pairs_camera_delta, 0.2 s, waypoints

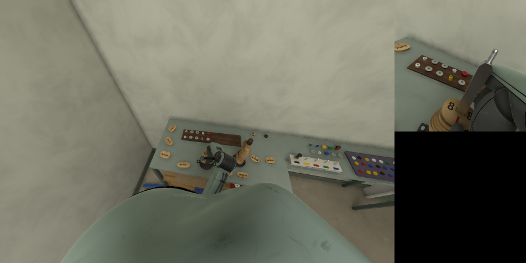R 68 153 836, -28 52 80, 19 -79 58, 21, tips 23 28 129, 23 84 130, 8 53 78, -14 51 69. Base. Head -40 54. Camera 886, 0 -59 -81

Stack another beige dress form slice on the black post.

position x=+0 y=+3 z=+4 rotation rx=+0.1 ry=+0.2 rz=+0.0 grip=-3 thumb thumb_x=+0 thumb_y=+2 thumb_z=+0 index index_x=+0 index_y=-2 index_z=+0 middle middle_x=+0 middle_y=+0 middle_z=-1 ring ring_x=+0 ring_y=+0 ring_z=+0 | base forward=+0 left=+0 turn_left=+0.0
